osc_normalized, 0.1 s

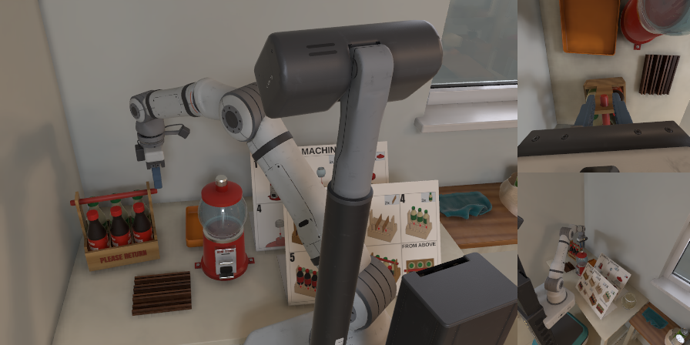R 645 272 228, 0 0 -100, -99 10 0, 29. Base. Camera -440 413 943, 78 -32 -54, -37 -93 1

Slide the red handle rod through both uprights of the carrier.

[0.000, -0.012, 0.118, 0.000, 0.000, 0.000, 0.48, 0.000, 0.000, 0.000]
